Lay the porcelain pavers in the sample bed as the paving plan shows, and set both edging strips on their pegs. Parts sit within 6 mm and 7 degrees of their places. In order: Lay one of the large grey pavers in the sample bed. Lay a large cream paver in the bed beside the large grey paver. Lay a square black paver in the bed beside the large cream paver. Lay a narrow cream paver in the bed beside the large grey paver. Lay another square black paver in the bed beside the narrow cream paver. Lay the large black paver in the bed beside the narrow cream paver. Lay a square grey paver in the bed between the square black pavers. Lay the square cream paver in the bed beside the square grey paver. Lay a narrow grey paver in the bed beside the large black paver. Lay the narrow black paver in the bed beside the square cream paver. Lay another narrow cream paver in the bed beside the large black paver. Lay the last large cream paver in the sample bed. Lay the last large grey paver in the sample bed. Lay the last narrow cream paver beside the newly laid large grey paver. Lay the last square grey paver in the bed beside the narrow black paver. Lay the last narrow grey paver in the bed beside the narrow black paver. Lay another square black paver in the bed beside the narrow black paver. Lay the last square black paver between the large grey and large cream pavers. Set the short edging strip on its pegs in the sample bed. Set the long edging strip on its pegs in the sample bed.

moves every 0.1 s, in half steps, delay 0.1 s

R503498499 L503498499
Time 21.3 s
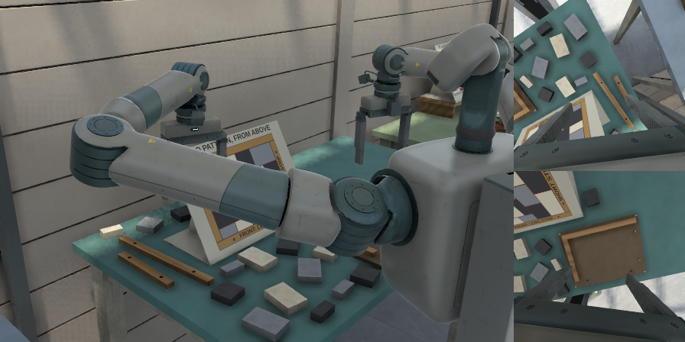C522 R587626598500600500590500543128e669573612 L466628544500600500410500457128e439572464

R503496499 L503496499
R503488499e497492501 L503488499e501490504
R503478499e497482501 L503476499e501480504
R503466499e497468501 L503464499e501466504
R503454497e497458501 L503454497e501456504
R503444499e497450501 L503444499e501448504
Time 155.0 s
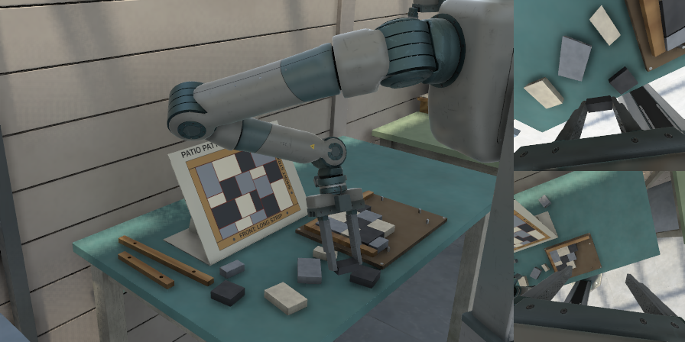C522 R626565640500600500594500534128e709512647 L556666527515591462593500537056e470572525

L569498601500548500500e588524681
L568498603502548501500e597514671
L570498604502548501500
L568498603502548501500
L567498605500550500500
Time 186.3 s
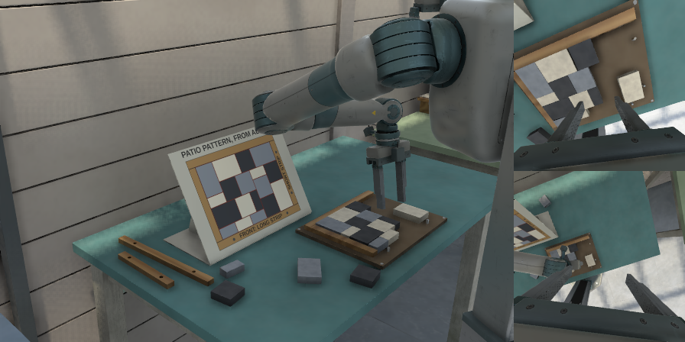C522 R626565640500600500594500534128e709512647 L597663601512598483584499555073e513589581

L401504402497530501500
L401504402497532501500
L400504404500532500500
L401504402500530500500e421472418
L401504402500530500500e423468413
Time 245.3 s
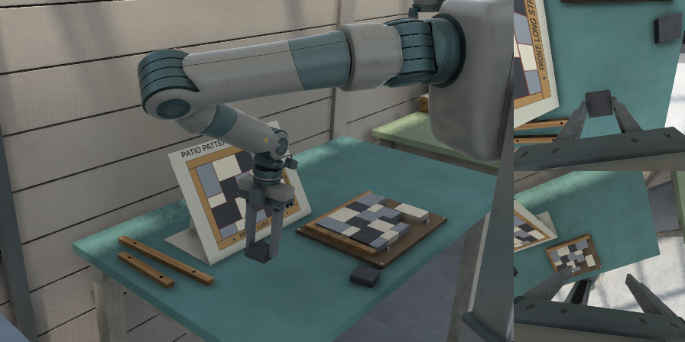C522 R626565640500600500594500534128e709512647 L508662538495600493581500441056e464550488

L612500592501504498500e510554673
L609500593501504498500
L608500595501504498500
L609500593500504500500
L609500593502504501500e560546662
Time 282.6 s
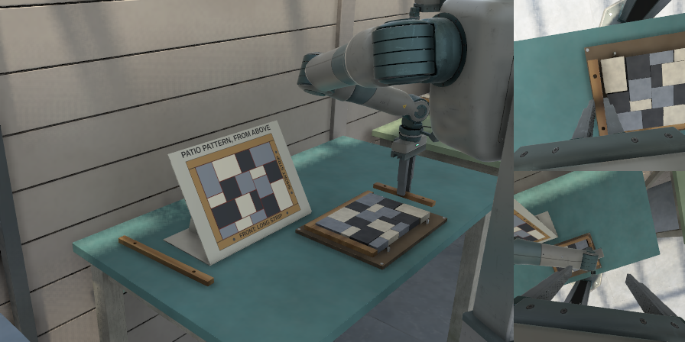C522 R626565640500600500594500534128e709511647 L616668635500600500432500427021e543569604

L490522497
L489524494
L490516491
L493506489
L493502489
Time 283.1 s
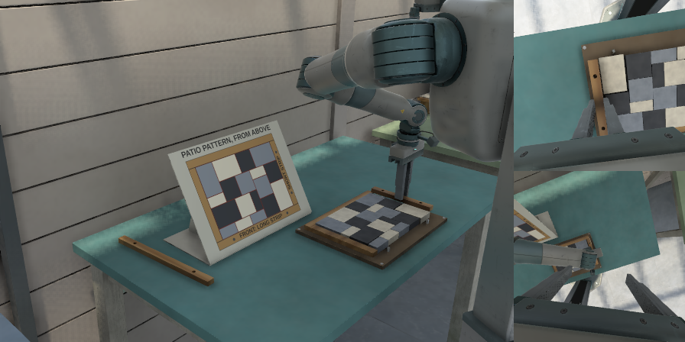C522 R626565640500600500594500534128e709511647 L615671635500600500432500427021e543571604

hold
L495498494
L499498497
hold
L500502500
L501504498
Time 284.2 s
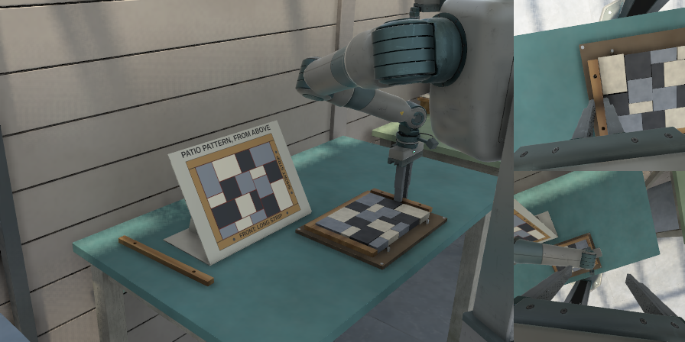C522 R626565640500600500594500534128e709511647 L614673634500600500432500427021e542572603

hold
L501504498500498500500
L501502498
L499502497500500500500
L497502497500502500500
L497502495500500500500
L500502494500498500500
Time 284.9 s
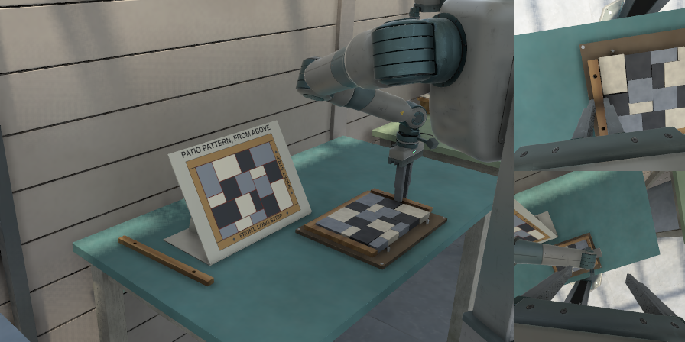C522 R626565640500600500594500534128e709511647 L614673634500600500432500427021e543572603

L499502496500500500500
L499502497500502500500
L497502497
L497502495
L499502496500500500500
hold
L499504496
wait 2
L501504498500496500500
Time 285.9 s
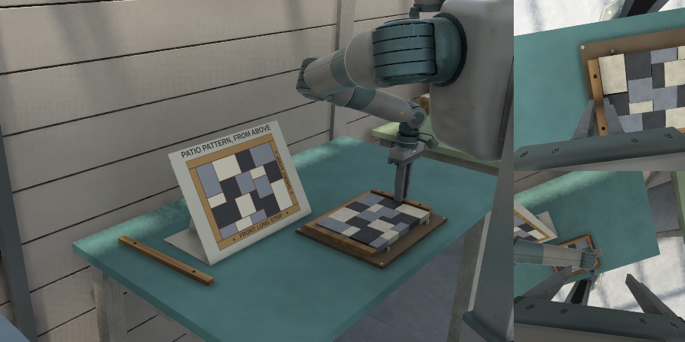C522 R626565640500600500594500534128e709511647 L614673634500600500432500427021e543572603

L501502498500494500500
L498502499500500500500
L495502496500506500500
L495502494500502500500
L497502491500496500500
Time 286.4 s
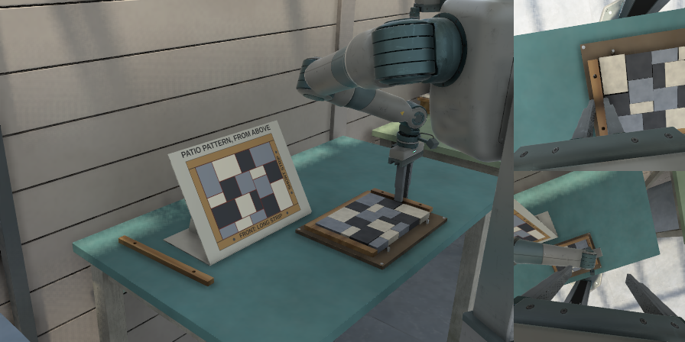C522 R627565640500600500594500534128e709511647 L615673634500600500432500427021e543572603

L497502495500498500500
L496502501500504500500
L496500501
L495498496500500500500
L497498497
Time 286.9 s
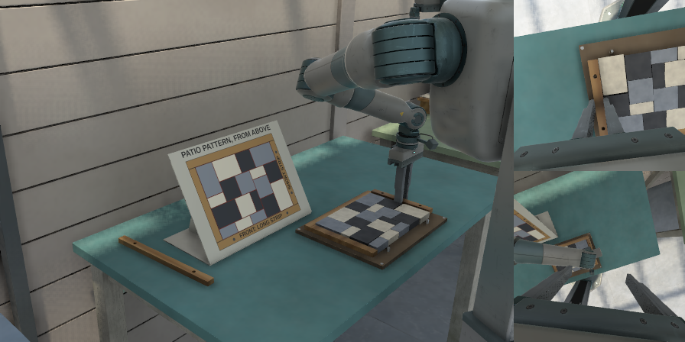C522 R626565640500600500594500534128e709511647 L615673634500600500431500427021e542573603

L501498498
L501498498
L498500499
hold
hold
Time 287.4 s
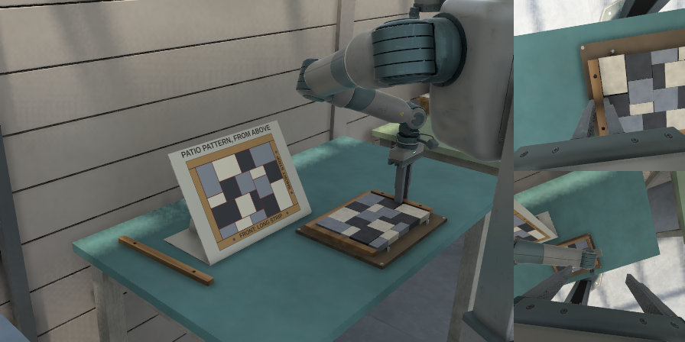C522 R626565640500600500594500534128e709511647 L615673634500600499432500427021e543573603

hold
hold
L496498499502500501510
L496498499502500501507
hold
hold
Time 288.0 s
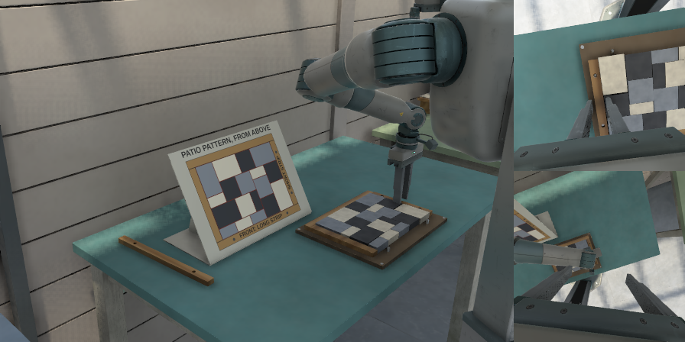C522 R626565640500600500594500534128e709511647 L614673634500600500432500427028e542573603

hold
L501488496
L503482499
L513482511
L522492522
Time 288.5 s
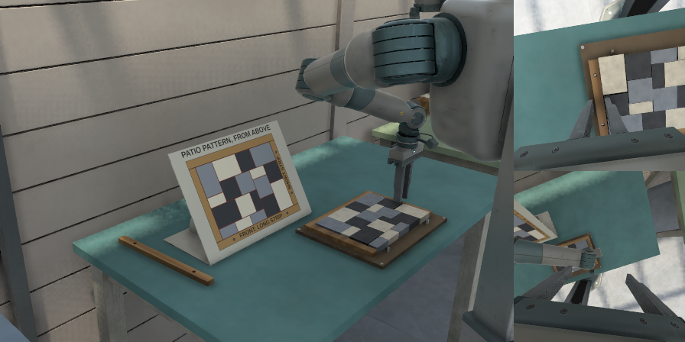C522 R626565640500600500594500534128e709511647 L614672634500600500432500427028e542572603

L522506522
L513520512
L504522501
L499518497
L497508497
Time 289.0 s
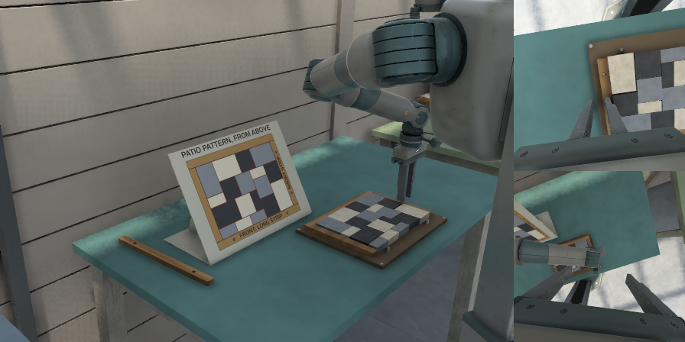C522 R627565640500600500594500534128e709511647 L618674638500600500432500427028e547573604

hold
hold
hold
L502476501
L501454503
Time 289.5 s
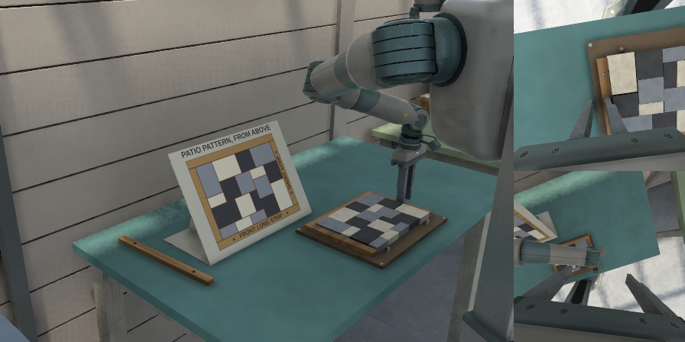C522 R626565640500600500594500534128e709511647 L618675638500600500432500427028e547574604

L487438494
L464444476500500500510
L431460453
L408478433
L392490422
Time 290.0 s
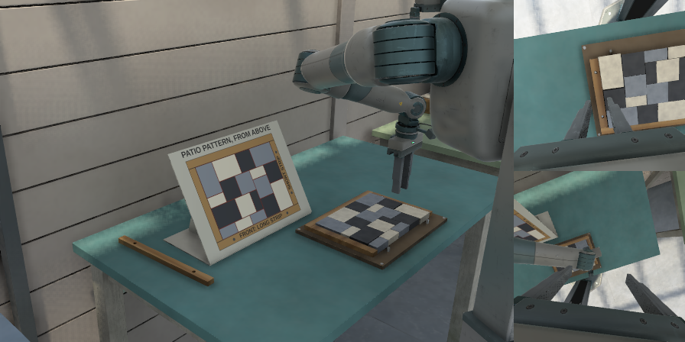C522 R627565640500600500594500534128e709511647 L611665634500600501432500427038e540568604

L385496418498498499500e386482456
L385498418
L385496418
L388498416500498500500
L386498416
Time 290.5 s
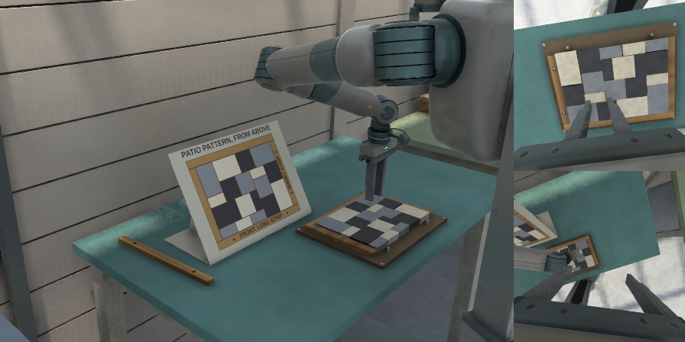C522 R626565640500600500594500534128e709512647 L585664616500600501433501426038e511563591

L386498416499496502500
L385498418
L385498418497496501500e405478409
L385498418e407476402
L387496418e411470396
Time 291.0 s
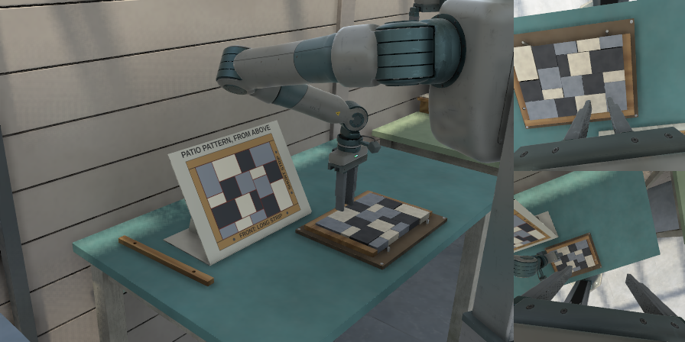C522 R626565640500600500594500534128e709512647 L563664600500600501434500425038e493561576

L387498418500498500500
L387498418
L387498418500496500500
L387498418
L387498418
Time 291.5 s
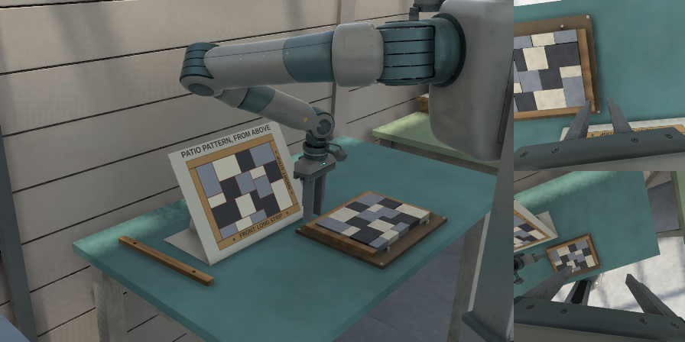C522 R626565640500600500594500534128e709511647 L539664584501600501435501424038e474556551

L387498420497498501500e451482350
L387496420e463482352
L386498422499496502500e471476352
L386498422e482478352
L386498424e491480355
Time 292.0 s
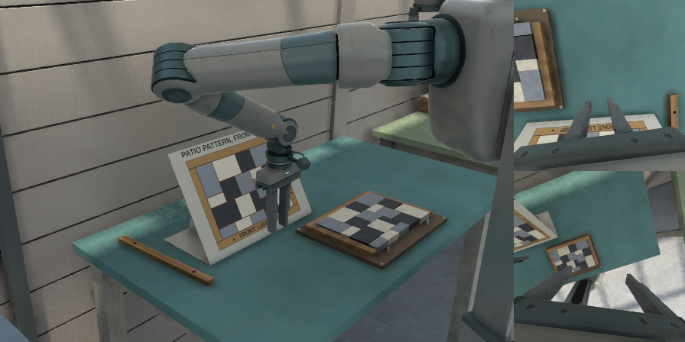C522 R626565640500600500594500534128e709512647 L514664567500600500437500423038e464551519

L386498424e500482361
L382496427
L382498427
L381498431
L381498433
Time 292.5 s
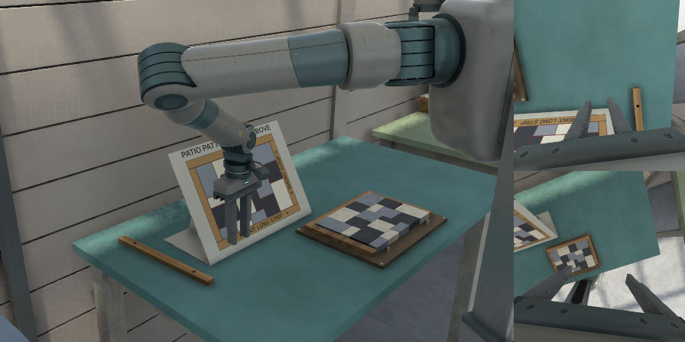C522 R626565639500600500594500534128e709512647 L489664552500600500437501422038e464547489

L379498439
L375496444
L371496457
L369496471
L366496491
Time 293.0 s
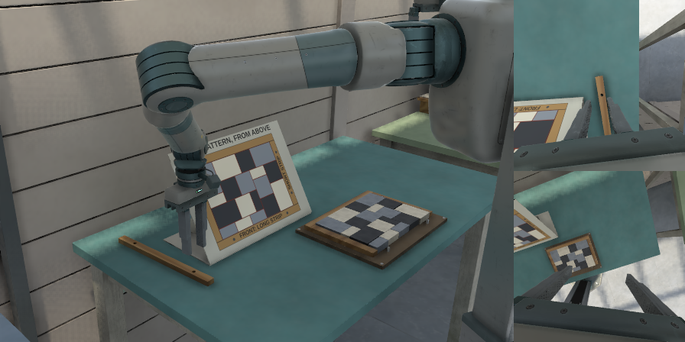C522 R626565639500600500594500534128e709512647 L462664540501600500437501422038e467543473

L367494510
L372494533
L380494554e478512590
L396498576e476514616
L415502595e480520630
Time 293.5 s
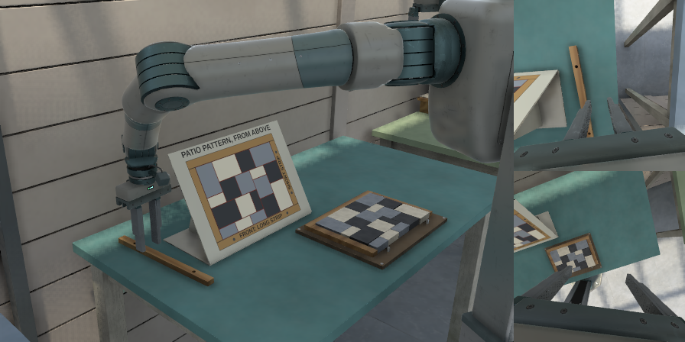C522 R626565640500600500594500534128e709512647 L435663545501600500437501422038e465545481

L452508606e487520626
L488514605
L510524583
L514528555
L511520526
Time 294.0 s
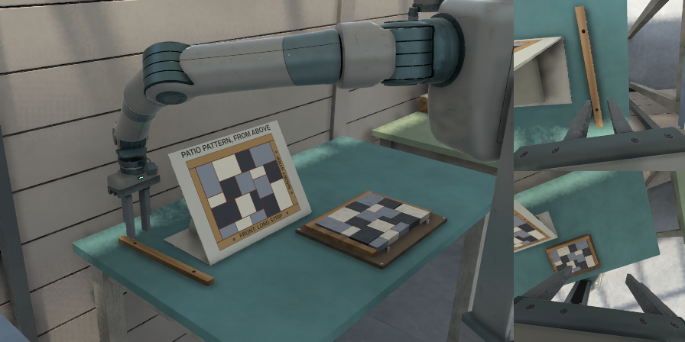C522 R626565640500600500594500534128e709512647 L427667566500600500437500422038e463548504

hold
hold
hold
hold
hold
hold
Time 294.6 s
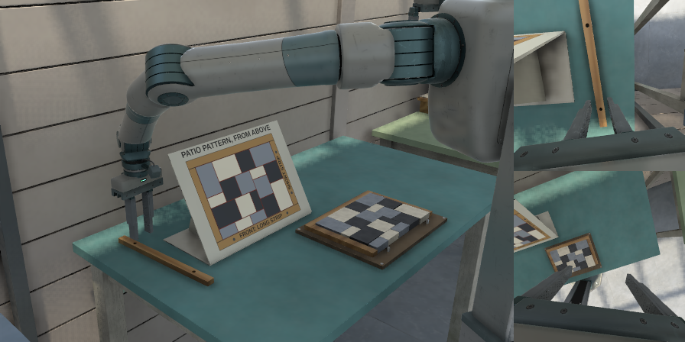C522 R626565639500600500594500534128e709511647 L428669568500600500437500422038e463550508

hold
hold
L506496500
hold
hold
hold
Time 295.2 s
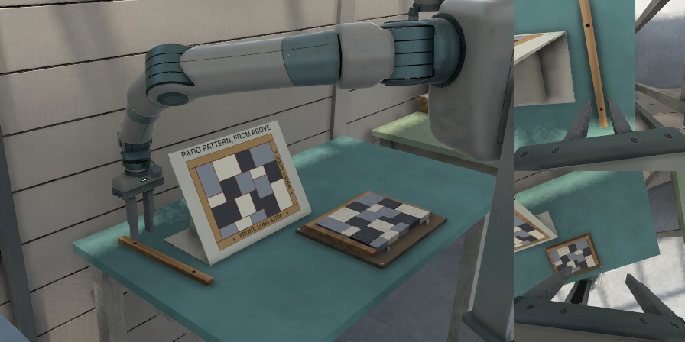C522 R626565640500600500594500534128e709512647 L428669568500600500437500422038e463550508

hold
L504518499
L506538500
L506548500
L504544499
L503532499
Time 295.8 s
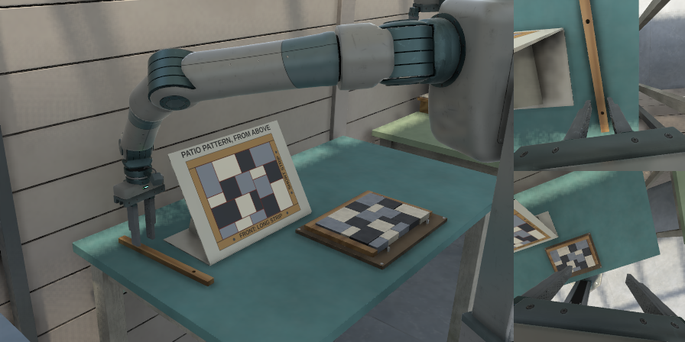C522 R626565640500600500594500534128e709512647 L429675568500600500437500422038e463553511

L503520499
L503508499500500500500
L503500499
hold
hold
L503496499500500500462
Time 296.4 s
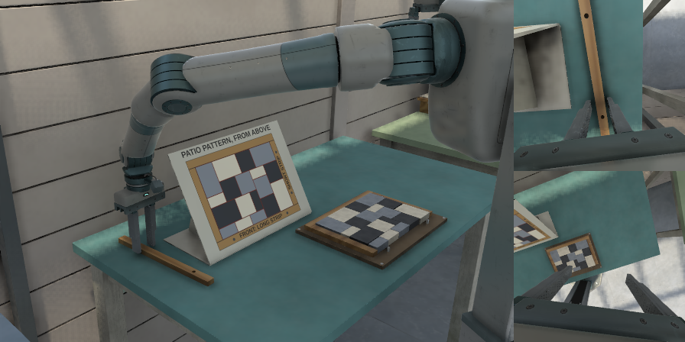C522 R626565640500600500594500534128e709511647 L429679568500600500437500422038e464556513

hold
hold
hold
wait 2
L503470499
L501444496500496500500
